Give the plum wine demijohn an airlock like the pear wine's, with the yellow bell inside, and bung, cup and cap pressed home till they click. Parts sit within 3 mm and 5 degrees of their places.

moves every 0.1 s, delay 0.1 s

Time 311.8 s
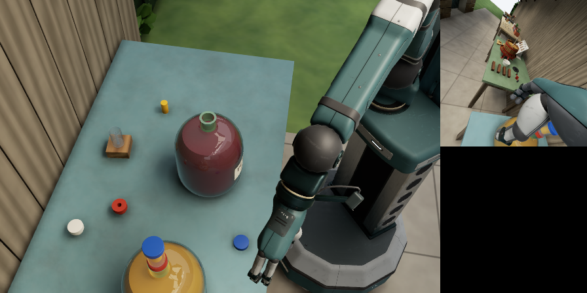C555 R526699333503600497435500424067t515506624i524587626m506588625e591621427

R465529532499511499500t500501500i500499500m500499500
R465528532499511499500t500513499i499493500m500492499
R464528532499511499500t500496500i500501500m500499500
R464529533499512499500m500501500
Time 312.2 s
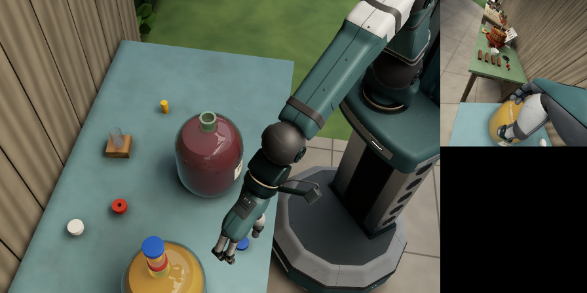C555 R510713348505600494422500437053t515515624i523583625m506583625e584623428

R465528533499511499500
R466529533499511499500
R466528532498511500500
R465529532498511500500
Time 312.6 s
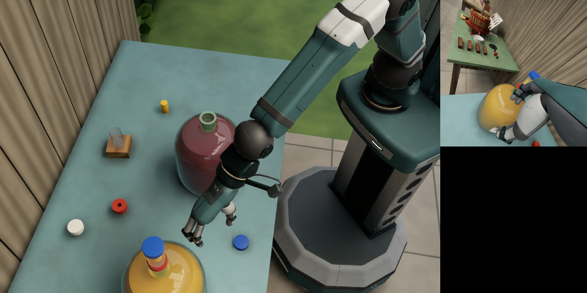C555 R498724360505599492414500449063t515508625i524586625m506586625e578625428

R465528532499511499500
R465528532499511499500
R465528532498510500500
R466529533498510500500
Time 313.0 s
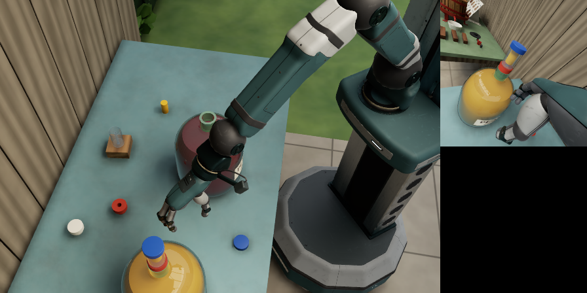C555 R483736373505599488407501464063t515508625i524586625m506586625e568631429

R465528532498510500500
R465528532498510500500
R465528532498510500500
R466529532499509500500
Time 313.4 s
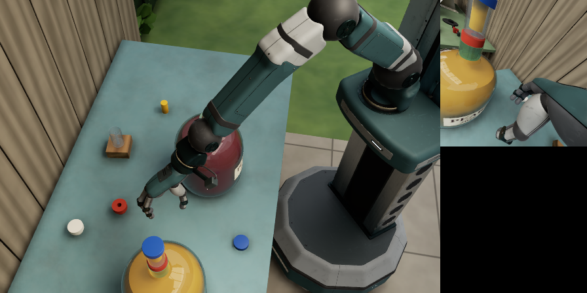C555 R466750388503599484402500481063t515508625i524586625m506586625e554641431

R466529532499509500500
R466528532498509500500
R466528533498509501500
R466528532498509501500
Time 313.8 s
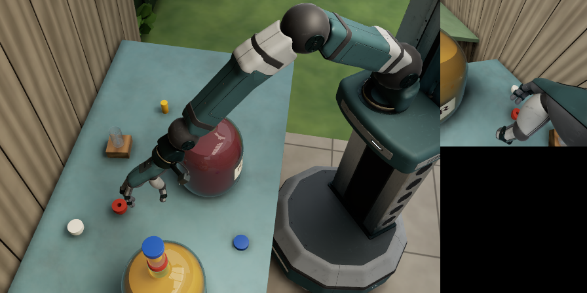C555 R454761399502598482400501493063t515508625i524586625m506586625e546650434

R466528532498509501500
R467528532498508500500
R468528531498508500500
R469526529498507501500
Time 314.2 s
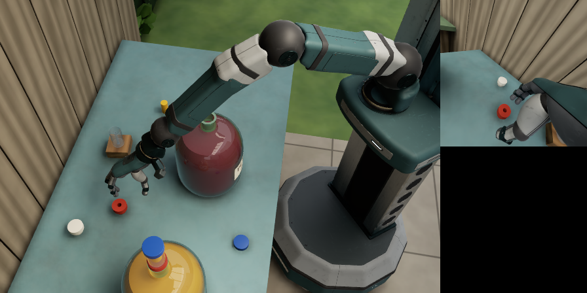C555 R439773413500598480400501506063t515508625i524586625m506586625e536664439

R474521524499506501500
R481516518499504501500
R489509512499503501500
R495504506
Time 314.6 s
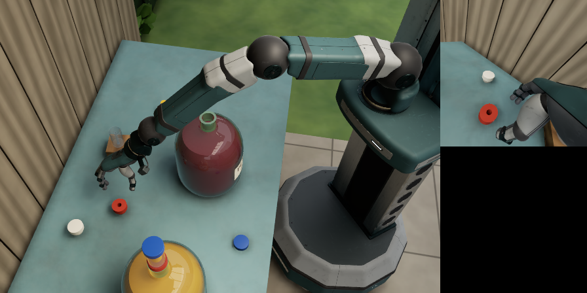C555 R429782422497597478401500514063t515508625i524586625m506586625e530680444

R498502503
hold
hold
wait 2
R501505492500499500500t500502500i500499500m500499500
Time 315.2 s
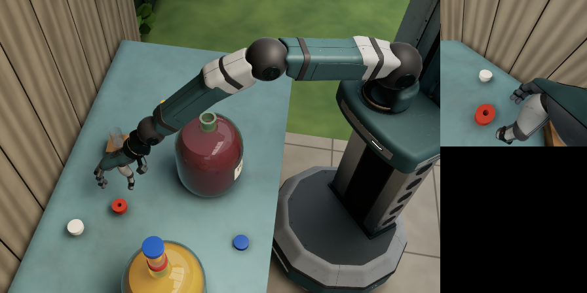C555 R428783423497597478401500514063t515508625i524586625m506586625e530680444

R503511483500497500500t500508500i500496500m500496500
R503517479500496500500t500503500i500498500m500499500
R502519479500497500500t500510499i500495500m500495499
R500517484500498500500t500502500i500498500m500498500
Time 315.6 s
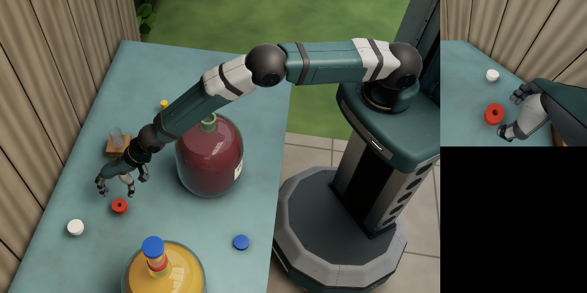C555 R429787417498597478401500511056t515512625i524583625m506584625e530684441

R500513489500498500500t500510499i500494500m500494500
R500507495t500495500i500501500m500500501
R500502498t500495500
hold
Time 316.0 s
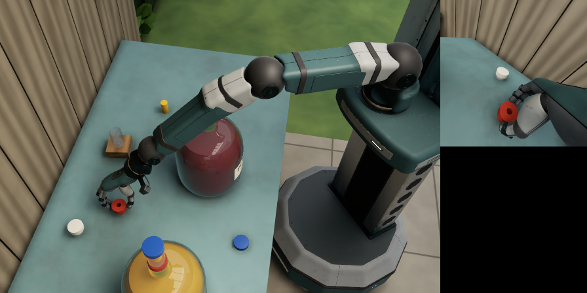C555 R429793412498598478400500508049t515516624i524580625m506580625e529690439

Rt500504500i500495500m500495500
Ri500495500
Ri500495500m500494500
Rt500504500i500495500m500494500
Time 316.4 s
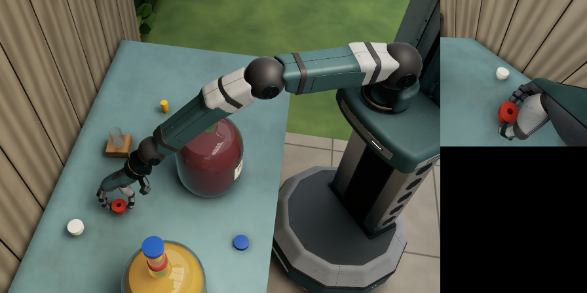C555 R429793412498597478400500508045t515517624i524577625m506577626e529690439

Rt500504500i500495500m500494500
Ri500495500m500494500
Rt500499500i500495500m500497500
Rt500506499i500497499m500497498
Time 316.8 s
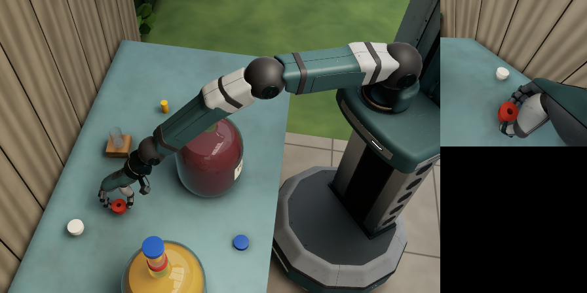C555 R429793412498597478400500508038t515519624i524573626m506571626e529690439

Rt501515497i499495498m500494497
Rt502522495i499493498m500492497
hold
Ri499491499m500491498
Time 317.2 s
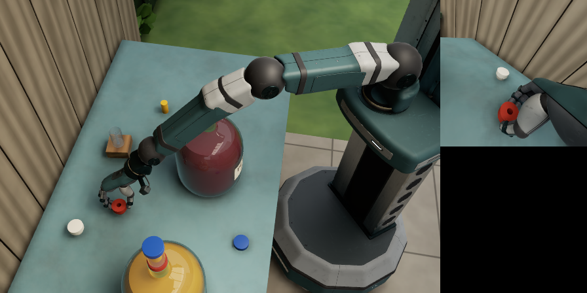C555 R429793412498597478400500508035t516521624i524572625m506570625e529690439

Rt501519496i499490498
hold
hold
hold
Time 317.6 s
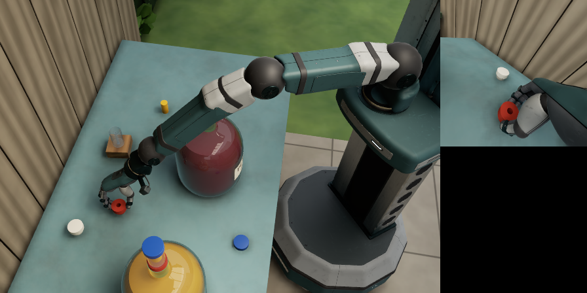C555 R429793412498597478400500508035t515521624i524572625m507570625e529690439

hold
hold
R500489500
R501476501
R506463504
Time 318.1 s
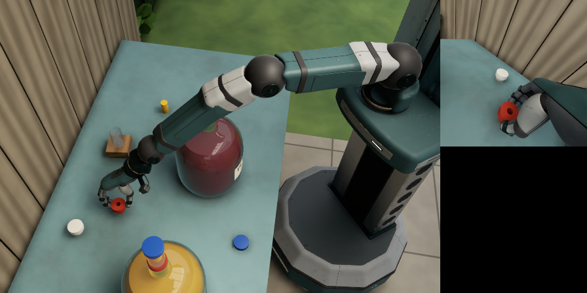C555 R429789412498597478400500508035t515521624i524572625m507570625e529689439

R513455508500501500500
R520453512
R526455515500502500500
R529457516
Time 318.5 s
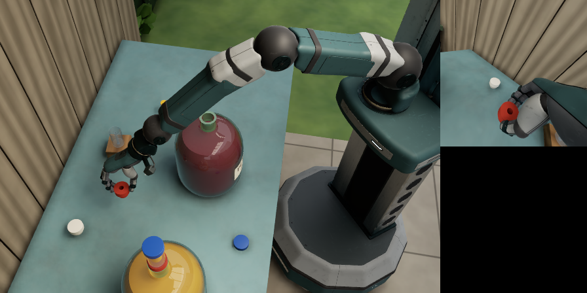C555 R436771416497597478400499510035t515521624i524572625m507570625e534669441

R530459517500502499500
R531460518500502499500
R532459519500502499500
R532459519500502499500
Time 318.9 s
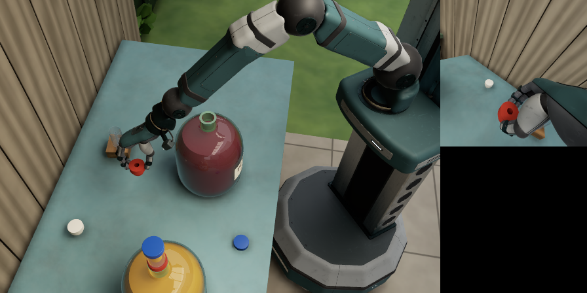C555 R450751424496597477401499514035t515521624i524572625m507570625e548643446

R532460518500502499500
R532461518500503499500
R532461519500503499500
R533462520500503500500
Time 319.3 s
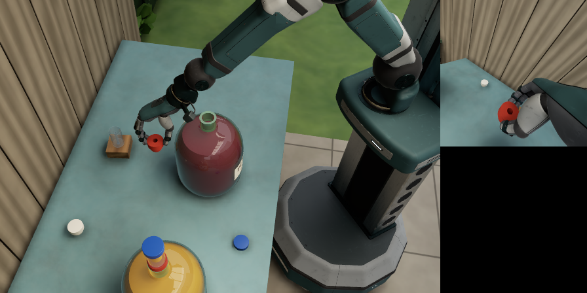C555 R462736431495597477401499517035t515521624i524572625m507570625e560631449

R534463520500503499500
R536466520500503499500
R536472519501503499500
R532481516
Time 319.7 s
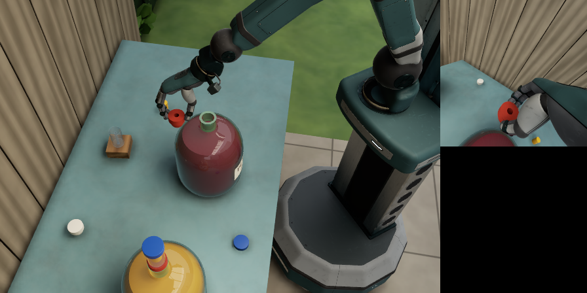C555 R479719440494597478402499522035t515521624i524572625m507570625e583618454

R525489512500502499500
R515496508
R508499504
R503500502500500499500
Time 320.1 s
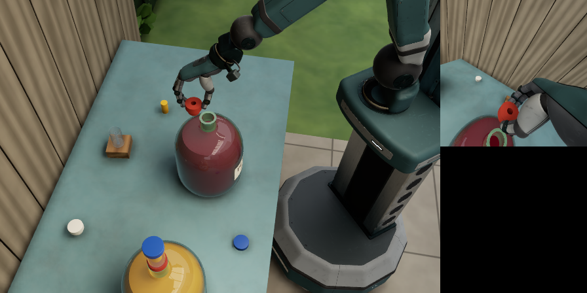C555 R487717444494597478403499524035t515521624i524572625m507570625e591615455

hold
R500499501t503519496m499490497
hold
hold
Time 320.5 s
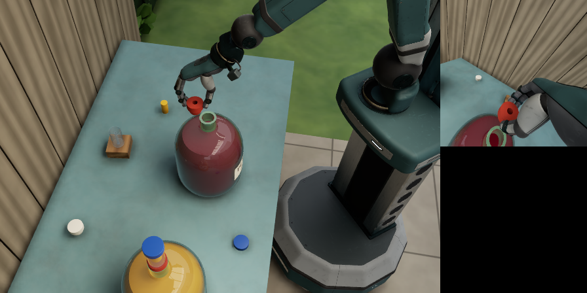C555 R487716444494597478403500524035t516521624i524572625m506570625e591615455

R500500500
hold
hold
R508502501
R515505501501499500500
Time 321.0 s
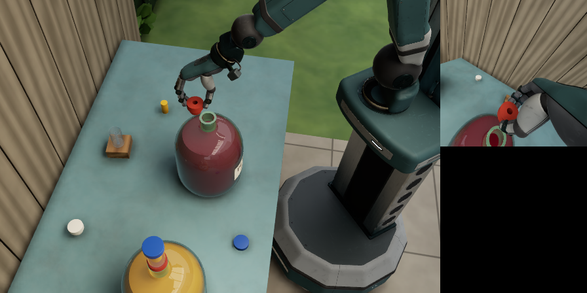C555 R487716444494597478403500524035t517521624i524572625m506570625e591615455

R518510501t500519495m500491497
R516513501
R509513501500500499500
R504511501
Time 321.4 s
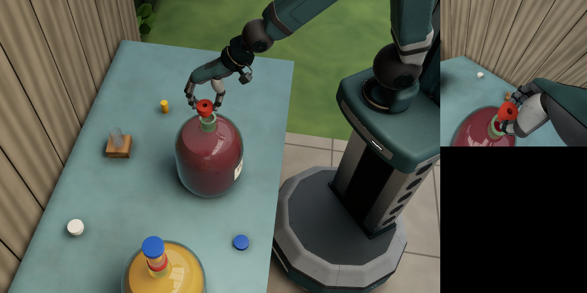C555 R495721444495598479403500523035t516521624i524572625m506570625e594615455

hold
R500502500
hold
hold
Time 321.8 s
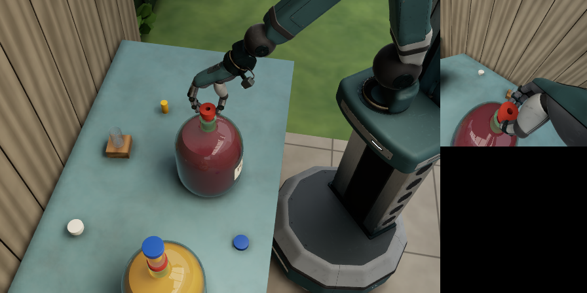C555 R495724445495598479403500523035t516521624i524572625m506570625e593615455

hold
R500501500
R500503500500500501500
R500505500
R500505500
R500504500
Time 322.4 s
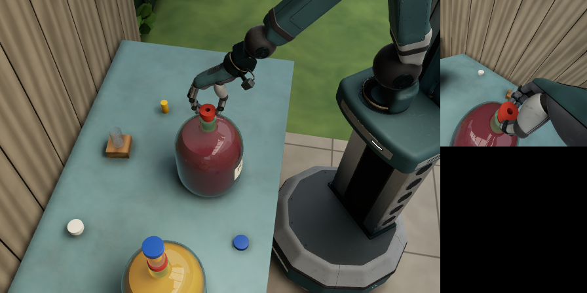C555 R495725445494598479403500523035t516521624i524572625m506570625e592615455

R500504500
R500505500
R500505500
R500504500
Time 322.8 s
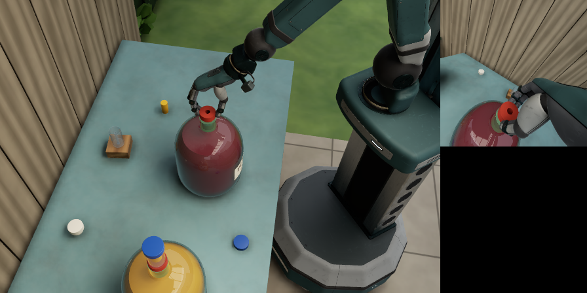C555 R495727445495598479403500523035t516521624i524572625m506570625e590616455

R500504500
hold
hold
R500503500t501525493i498488497m500489496
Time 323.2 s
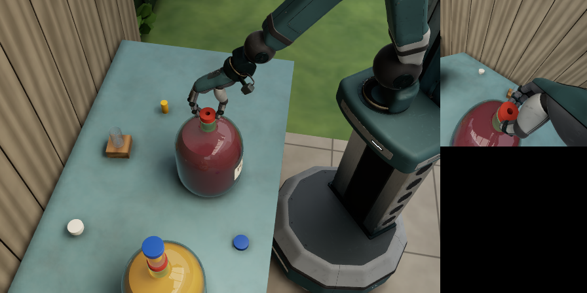C555 R495728444494598479403499523035t516521624i524572625m506570625e590616455

R500505500t504541484i498480494m499481492
R501508500t506552474i497473491m499475488
R500512500t506552473m499475488
R500515500t506552473i496472490m499474488
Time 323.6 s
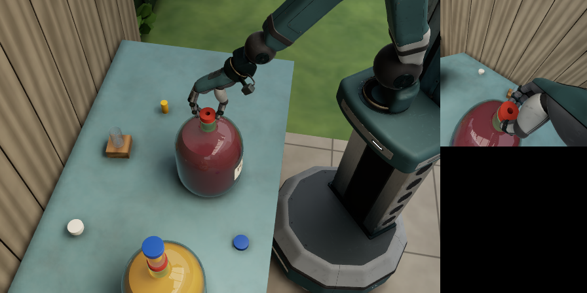C555 R495729445493597479403499523033t516522624i525571625m506569624e589616455

R500518500
Rt506553472
hold
hold
R501512500t506552474i497474491m501476490
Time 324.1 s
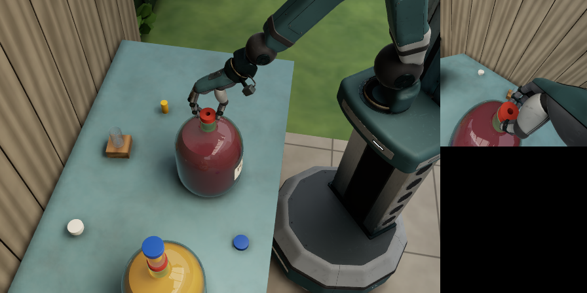C555 R495729444492597479403497523033t515521624i523570625m504568624e588616455

R501507500t505546480i498478493m502479492
R501503500t504539485i498481495m502483494
R500500500t503532489i499485496m502486495
R500500499t501525493i498488497m500489497
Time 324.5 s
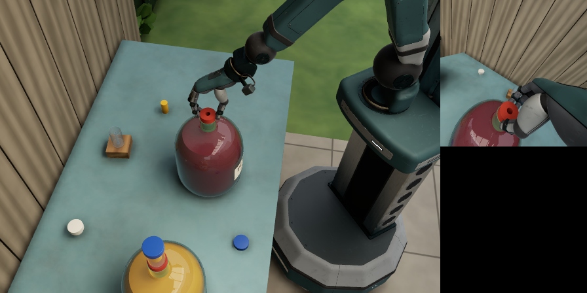C555 R495729445494598479403499523033t516521624i524571625m506568624e590616455

Rt500520495i499490498m500491498
hold
R500500499
Rt500516497i498492498m500493498
Rt500506499i499497499m500498499
Rt500499500i500501500m500501500
Rt500497500i500503500m500503500
Rt500495500i500505500m500505500
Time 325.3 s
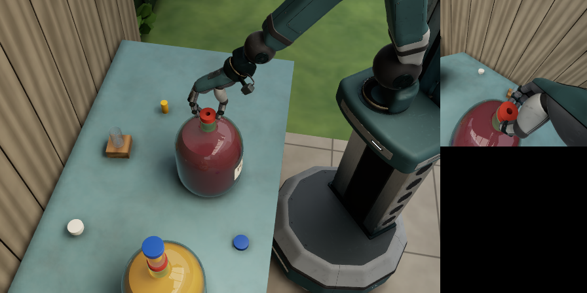C555 R495728445494598479403499523037t516519624i525572625m506570625e589616455

Rt500494500i500508500m500508500
Rt499497500i500504500
Rt499500500
Ri499499500
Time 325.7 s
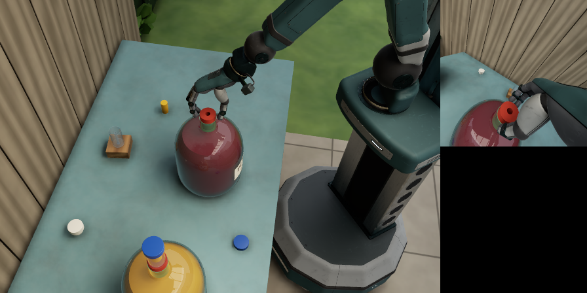C555 R495728445494598479403500523049t516514624i524579625m506577625e589616455

hold
Rt500501500
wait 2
R500489500t500495500i500505500m500505500
R499478500
R494472503499502500500
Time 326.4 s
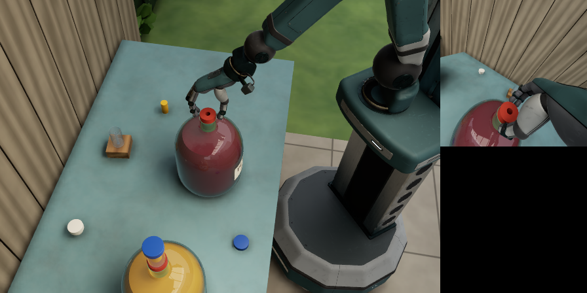C555 R495725444494598479403500523052t515513624i524580625m506580625e593615455

R485474508498505499500i500502500
R471486515496509499500
R459501521495511499500
R455514524494512500500
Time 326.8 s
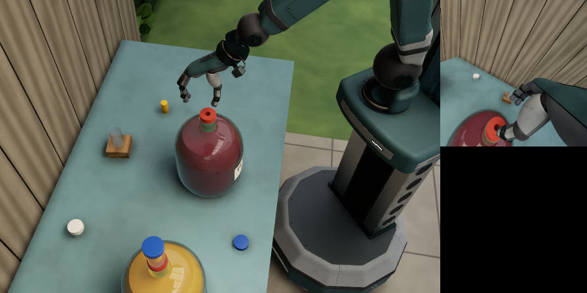C555 R489717448494597476405501530058t515510624i524583625m506583625e592615456

R457523523494512502500
R461530522495511503500
R463535520495510504500
R464538520495510504500
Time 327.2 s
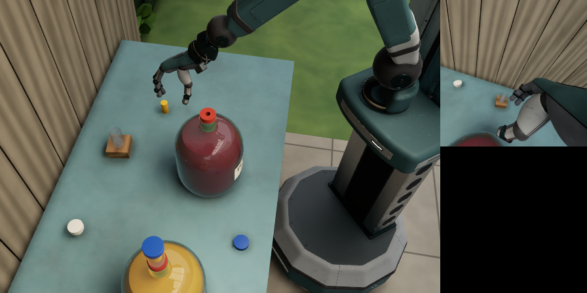C555 R470726457488595470411504546058t515510624i524583625m506583625e573622459

R465538519496509504500
R466539519496508505500
R466539518496508505500
R467539518496507505500
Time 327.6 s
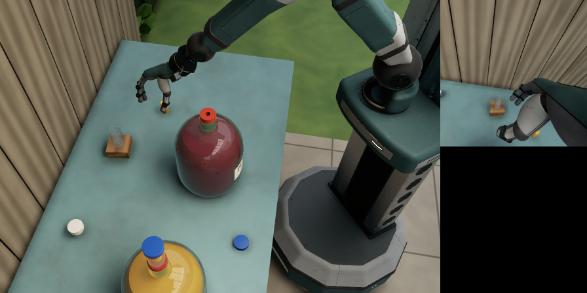C555 R453744465478591465419503558058t515510624i524583625m506583625e552638463

R467540518496507505500
R467539518496507505500
R469537517497506505500
R475531514498505505500
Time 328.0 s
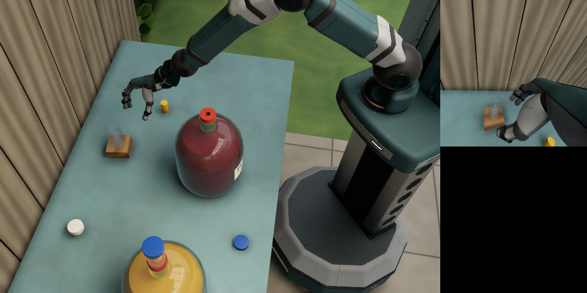C555 R438760472469587462425502566058t515510624i524583625m506583625e539656467

R482523511498504504500
R489513507
R495506504
R498502502
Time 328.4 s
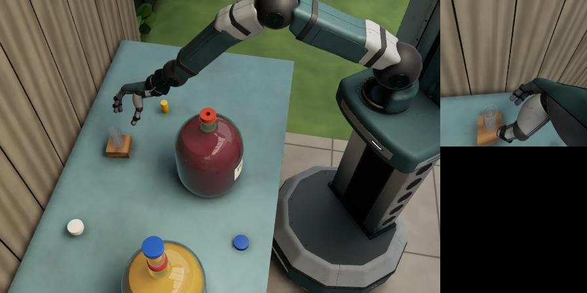C555 R431768476464585462428501569058t515510624i524583625m506583625e535664468

hold
R500501500
hold
hold
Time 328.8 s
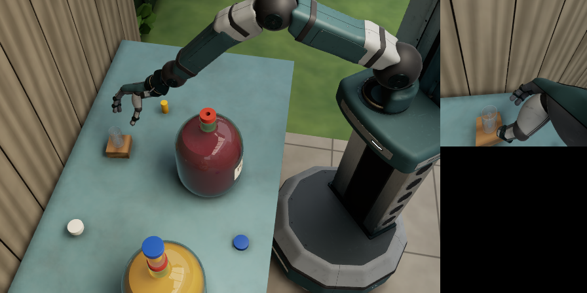C555 R430769477464585462428500569058t515510624i524583625m506583625e535665469

hold
R497505496t500503500i500499500
R493512492499499501500t500508500i500497500m500497500
R489520488500498501500t500503500i500499500m500499500
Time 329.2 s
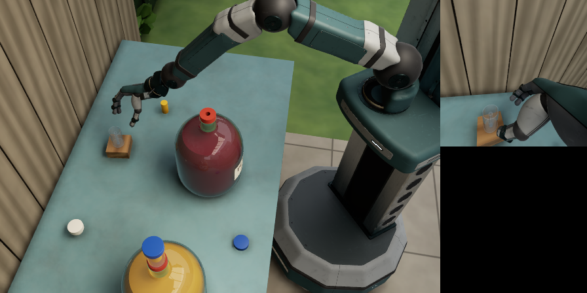C555 R429771475463585461428500569054t515513624i524582625m506582625e534667468

R487524486500498500500t500508499i500496500m500496500
R488523487500498500500t500502500i500498500m500499500
R491519488500498500500t500508499i500495500m500496500
R493514491t500496500i500499500m501500500
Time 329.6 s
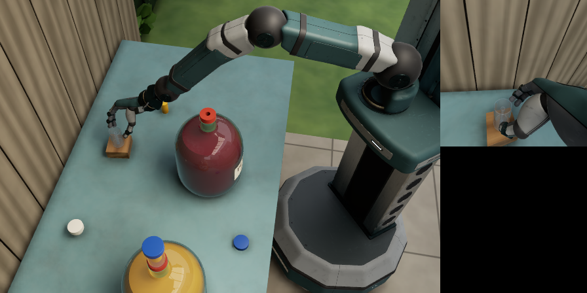C555 R424781469465585460425500567045t515519624i524579625m506580625e530678466

R495510494
R498506497500500501500i500502500
hold
R500500500500500500500
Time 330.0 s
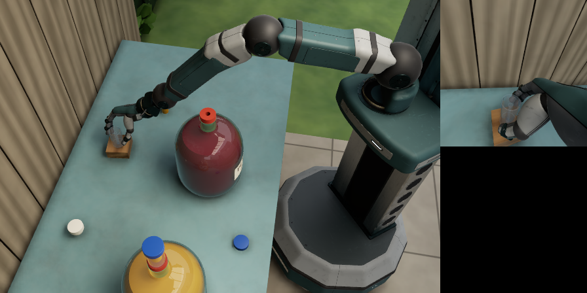C555 R423784467465584460425500566050t515515624i524579625m507580625e529681465

Rt500505500i500495500m500496500
hold
Rt500505500i500495500m500496500
Rt500504500i500495500m500496500
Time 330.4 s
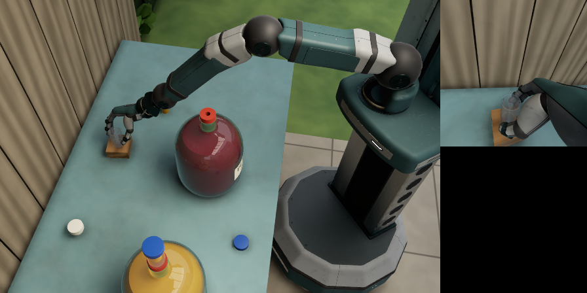C555 R423784467465585460425500566042t515519624i524575625m507576625e529681465

Rt500503500i500495500m500496500
Rt500503500i500495500m500496500
Rt500503500i500495500m500496500
Rt500499500i500500499m500496500
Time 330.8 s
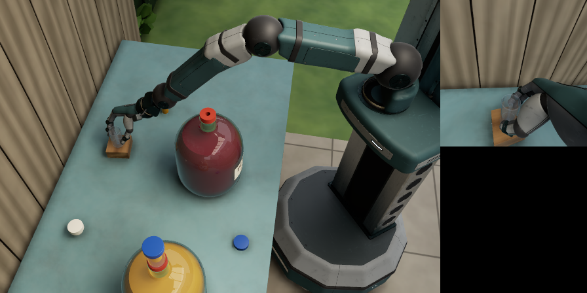C555 R423784468465585460425500566035t515521624i524570626m507572625e529681465

Rm500496500
Ri500501500m500496500
Rt500507499i500496500m500499500
Rt500512498i499494499m499498499
